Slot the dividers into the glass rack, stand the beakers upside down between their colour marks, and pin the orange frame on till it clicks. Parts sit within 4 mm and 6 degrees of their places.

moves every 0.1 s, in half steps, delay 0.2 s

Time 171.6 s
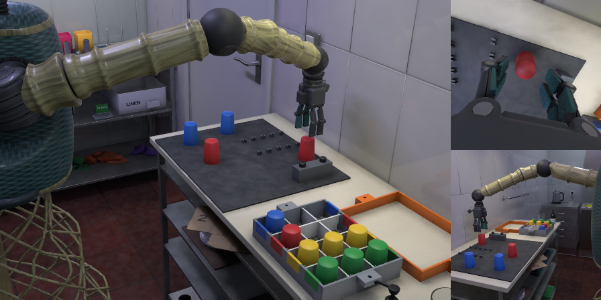C526 R567676665501600500545500411067e492577580

R500518500
R498536500
R498544500e506526502
R500540500e506526500
R500532498
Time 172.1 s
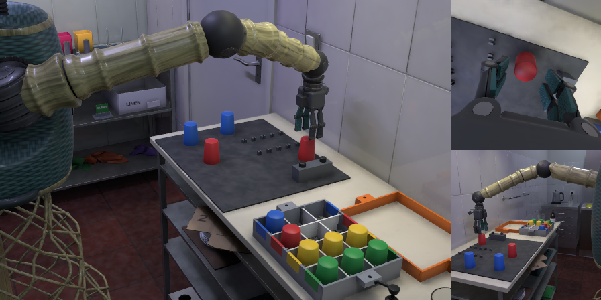C526 R567682665501600500545500411067e493581581

R500522500
hold
R498502500
R498500500500500500476
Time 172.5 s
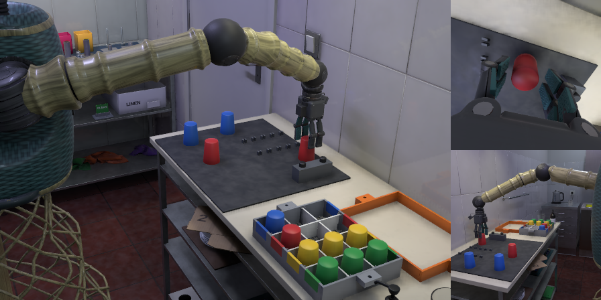C526 R567687665501600500545500411067e493584582

hold
hold
hold
R500498500
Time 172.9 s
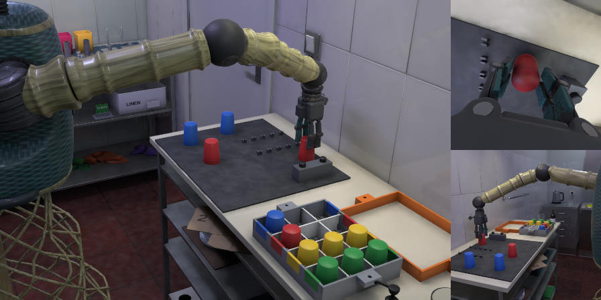C526 R567687665501600500545500411046e493584582

R500484500500500500496
R500468498
R498446492
R497432480
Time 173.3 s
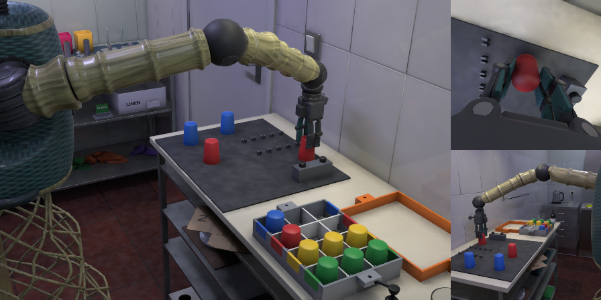C526 R567684665501600500545500411046e493582581

R496430456e498452450
R493440434
R492454412
R490468402
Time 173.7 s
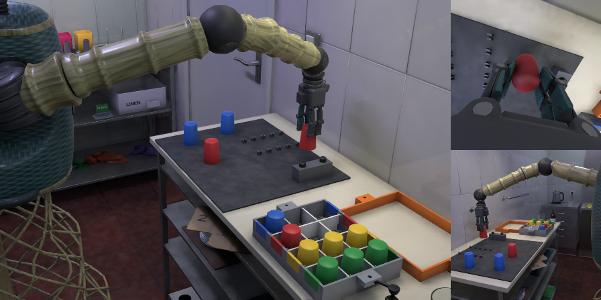C526 R566671658502600500545499411046e492570571

R490482396e494466408
R490492394e494476408
R490498394e490478410
R490498394e486480412
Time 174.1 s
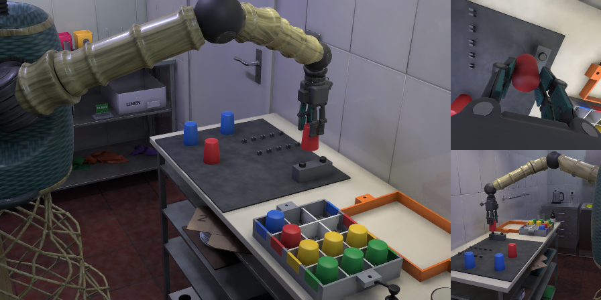C526 R564665636501600501545500411046e490561550

R488498396e484484415
R488498396e482486415
R490498394e480488417
R490498394e477490419
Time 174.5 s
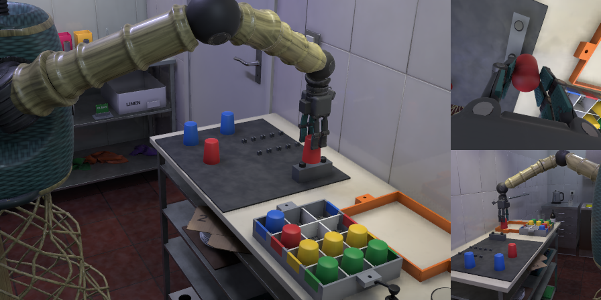C526 R561665613501600501545500411046e486557531

R490500396e475494419
R490498398e473496421
R490498396e471498421
R488498396e469500421
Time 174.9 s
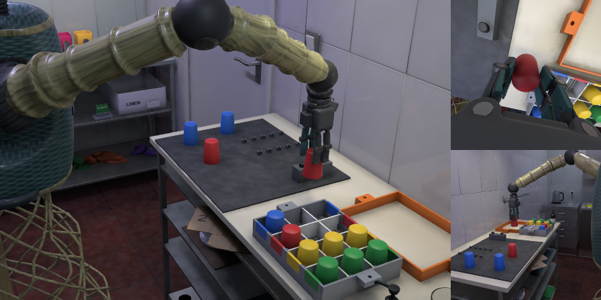C526 R559665590501600501545500411046e480556512

R488498394e467502423
R490498396e465506425
R490500398e463508428
R490500400e463510432
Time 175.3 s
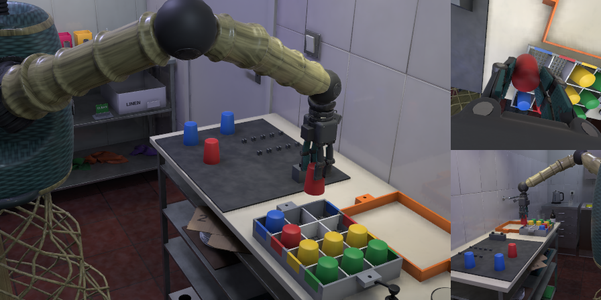C526 R557665566501600501545500411046e473556494

R490506412e470512443
R491516428e476516455
R494530448e489518472
R497536468e499518486
